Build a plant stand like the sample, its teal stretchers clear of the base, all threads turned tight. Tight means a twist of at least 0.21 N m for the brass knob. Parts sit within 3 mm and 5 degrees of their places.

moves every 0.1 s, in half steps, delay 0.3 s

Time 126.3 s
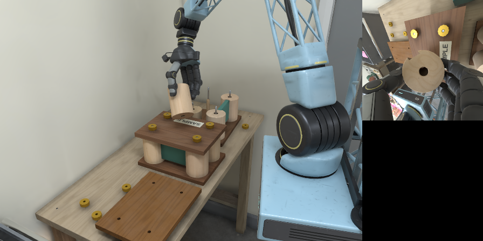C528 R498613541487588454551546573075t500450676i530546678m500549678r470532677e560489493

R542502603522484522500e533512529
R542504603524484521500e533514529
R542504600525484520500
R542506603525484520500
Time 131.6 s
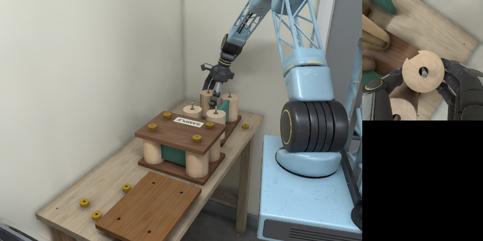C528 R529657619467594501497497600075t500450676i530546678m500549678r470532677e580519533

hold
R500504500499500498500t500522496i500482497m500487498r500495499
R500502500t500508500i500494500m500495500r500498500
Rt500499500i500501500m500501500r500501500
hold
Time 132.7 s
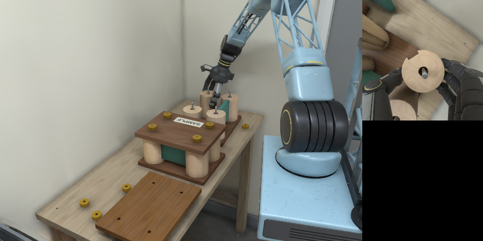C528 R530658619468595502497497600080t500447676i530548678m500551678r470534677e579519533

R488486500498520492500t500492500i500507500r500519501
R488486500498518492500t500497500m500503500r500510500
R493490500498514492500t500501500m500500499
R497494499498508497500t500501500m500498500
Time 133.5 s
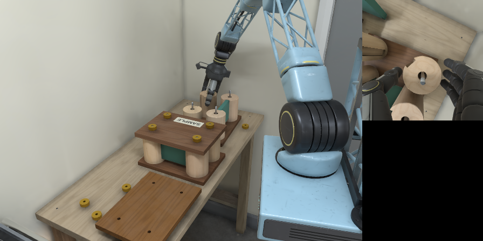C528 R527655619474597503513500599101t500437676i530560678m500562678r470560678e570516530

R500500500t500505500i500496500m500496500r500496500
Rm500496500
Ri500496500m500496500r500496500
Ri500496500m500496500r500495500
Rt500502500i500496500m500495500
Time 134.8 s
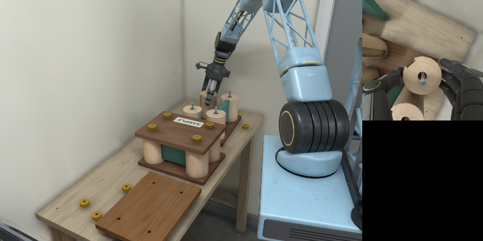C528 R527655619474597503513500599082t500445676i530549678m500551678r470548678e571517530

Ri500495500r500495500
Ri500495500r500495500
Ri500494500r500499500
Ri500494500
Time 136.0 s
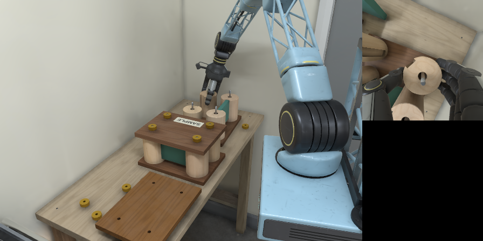C528 R527655619474597503513500599077t500448676i530539678m500549678r470540678e570516530

R499500498500472500500
R499500498498464501500
R500500500498458501500
R500500500498458501500
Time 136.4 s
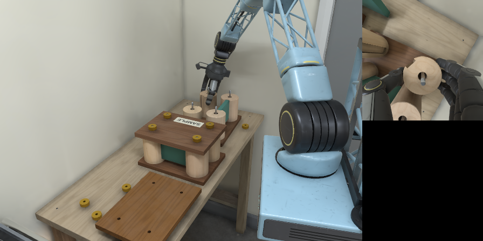C528 R527655619474597500498500600077t500449676i530539678m500549678r470540678e572518531

R499500498500464500500
R499500498500474500500
R499500498498484501500
R499500498498492501500
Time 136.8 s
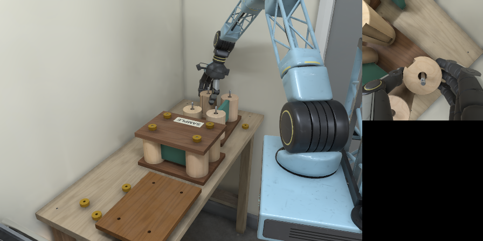C528 R527655620475597493472499596077t500449676i530539678m500549678r470540678e574521534

hold
hold
R499498498t500515499i500491499m500492500r500491499
Rt500499500i500499500m500499500r500499500
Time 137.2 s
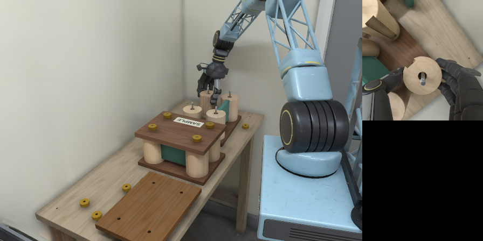C528 R527655620476597492467500594077t500449676i530539678m500549678r470540678e575522535

Ri500501500m500501500r500501500
hold
Rt500499500i500501500m500501500r500501500
R499496498
R502484499t500495500i500505500m500504500r500505500
R504468500t500491500i500513500m500509500r500513500
R508448502t500489500i500519499m500512500r500520499
R509436504r500515499
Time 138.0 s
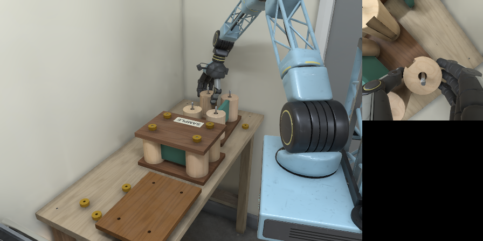C528 R527654619475597491467500594083t500446676i530542679m500552678r470544678e575522535

R509440504t500496500i500509499m500504499r500507499e511478482
R508454502t500499500i500503500m500499500r500501500e511486487
R505476501t500501500e506494494
R500492500m500498500
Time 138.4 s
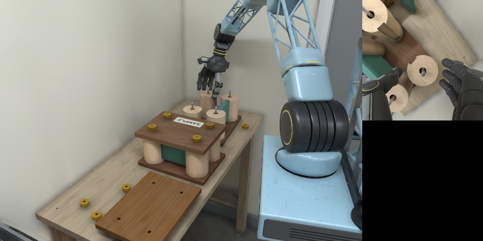C528 R528644620475597492467500594103t500436676i530559678m500563678r470561678e576517531

Rt500501500
hold
R499500498t500502500i500498500m500498500r500498500
R492498493502496499500t500505500i500495500m500495500r500494500
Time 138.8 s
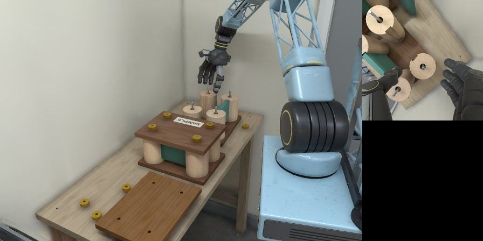C528 R529639620475597491467500594100t500437676i530561678m500561678r470561678e577516530

R479494484503492498500t500508500i500491500m500492500r500491500
R460488470504486495500t500511500i500489500m500489500r500489500
R440482456506480494500t500509500i500488500m500489500r500489500
R424480445508474493500t500507500i500488500m500488500r500488500
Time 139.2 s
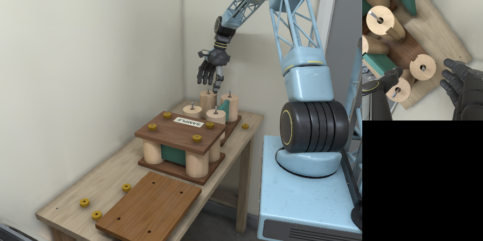C528 R527639619476597492464499593093t500440676i530557678m500557678r470556678e576515529

R414482437509470492500t500506500i500490500m500489500r500490500
R410486432509468492500t500508500i500495500m500495500r500495500
R407490432508468490500t500505500i500496500m500496500r500496500
R407496432508468490500t500505500i500498500r500498500
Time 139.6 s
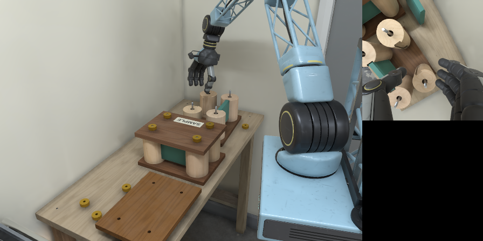C528 R513635608482598493449496586071t500449676i530543678m500544678r470543678e568509523

R408500433508468490500t500505500
R411510434507468492500t500505500i500497500m500497500r500497500e452496482
R414524437504470491500t500501500i500499500m500499500r500499500e450504490
R417540442504472491500t500502500i500499500m500499500r500499500e445512497
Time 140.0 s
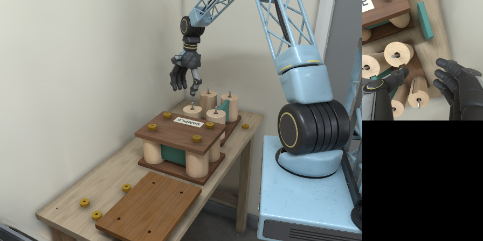C528 R492635592490599497429495570061t500456676i530540678m500540678r470540678e557505516

R420550442505472493500t500501500i500501500r500501500
R429552446505474493500
R442546455503478494500
R457534470502486496500
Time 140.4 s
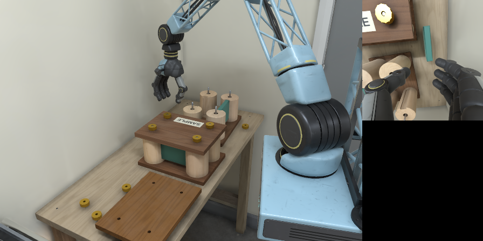C528 R477642582496600498417498556058t500458676i530539678m500539678r470539678e546507515

R473522481501492497500
R489510490
R498504497500498500500
hold
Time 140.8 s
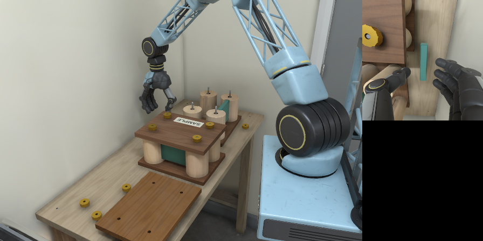C528 R468649574500600500411500545058t500458676i530539678m500539678r470539678e538511514

hold
R500504500t500502500i500498500m500498500r500498500
R500512500t500505500i500495500m500495500r500495500
R500524500
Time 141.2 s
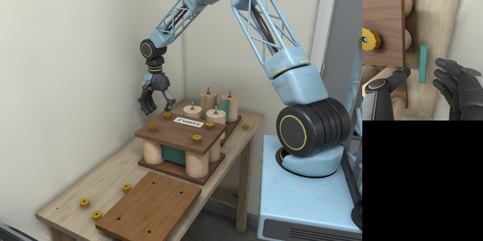C528 R468650574500600500411500545058t500458676i530539678m500539678r470539678e537511514

R500534500t500505500i500495500m500495500r500495500
R500540500500498500500t500505500i500495500m500495500r500495500
R502538499t500505500i500495500m500495500r500495500
R500528500t500505500i500495500m500495500r500495500
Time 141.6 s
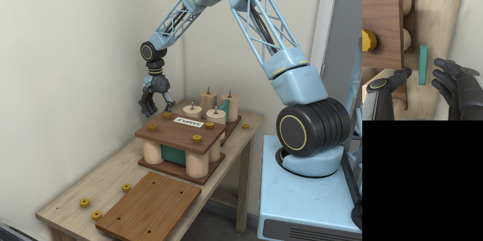C528 R468655574500600500411500545048t500463676i530534678m500534678r470534678e536513516

R500516500t500505500i500495500m500495500r500495500
R500508500t500505500i500495500m500495500r500495500
Rt500505500i500495500m500495500r500495500
Rt500505500i500495500m500495500r500495500
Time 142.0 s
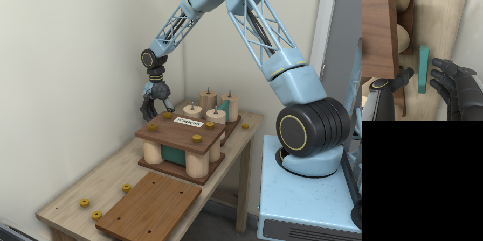C528 R468660574500600500410500544037t500468676i530529678m500528678r470528678e534516518

Rt500505500i500495500m500495500r500495500
Rt500505500i500495500m500495500r500495500
Rt500505500i500495500m500495500r500495500
Rt500505500i500495500m500495500r500495500
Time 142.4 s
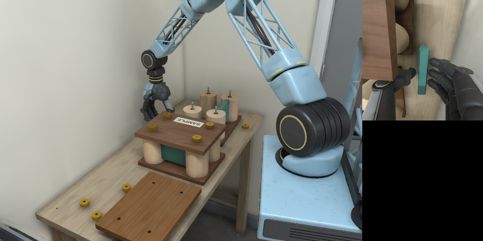C528 R468661574500600500410500544027t500473676i530524678m500523678r470524678e534516518

Rt500505500i500495500m500495500r500495500
Rt500501500i500499500m500499500r500499500
Rt500511496i500495498m500495498r500495498
Rt500521491i500490496m500490496r500490496
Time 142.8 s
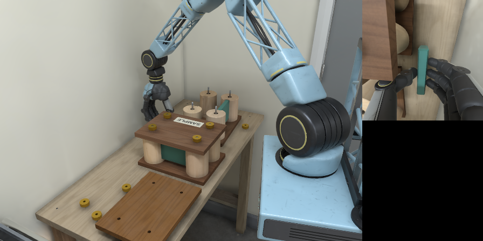C528 R468661574500600500410500544019t500476676i530519679m500519678r470519678e534516518

Rt500528486i500486494m500486494r500486494
Rt500526487
Rt500526488i500485494m500485494r500485494
R500496500
R500490500
R500478500
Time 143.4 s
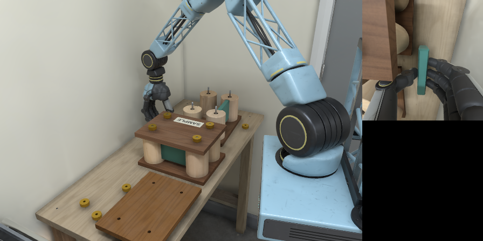C528 R468661574500600500410500544016t500479675i530519678m500519678r470518678e534516518

R502460499
R503438501
R506416503
R510402506e537460472
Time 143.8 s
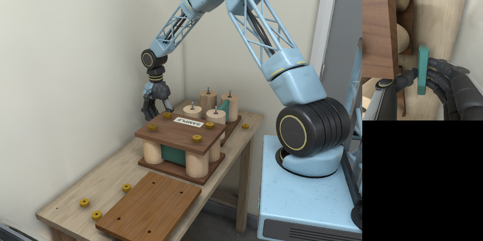C528 R468657574500600500410500544016t500479675i530519678m500519678r470518678e535514517

R517390509
R520388511
R527394514
R538410517
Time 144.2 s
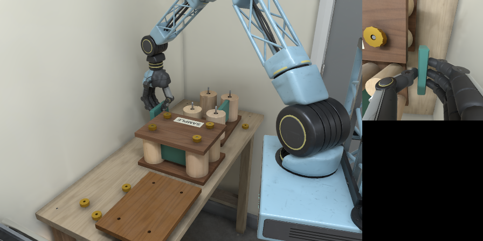C528 R469641575500600500410500544016t500479675i530519678m500519678r470518678e542506511

R557434527
R577458536
R592482543
R602494547500498500500
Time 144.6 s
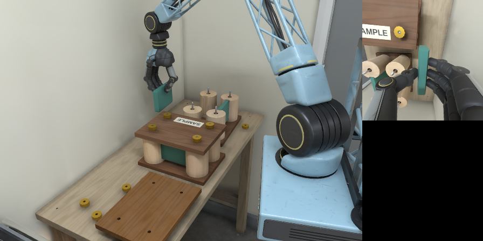C528 R476621578500600500410500544016t500479675i530519678m500519678r470518678e550499505

R605500550
R605500550e550500515
R592508543e542504517
R577516536
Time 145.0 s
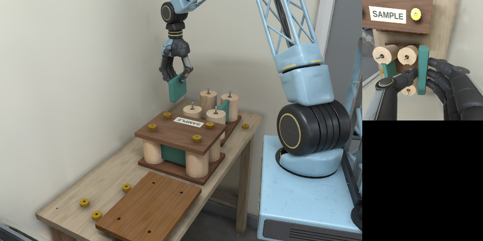C528 R495617587500600500410500543016t500479675i530519678m500519678r470518678e559497505

R548526523499498498500
R528530512
R512528505
R504518500
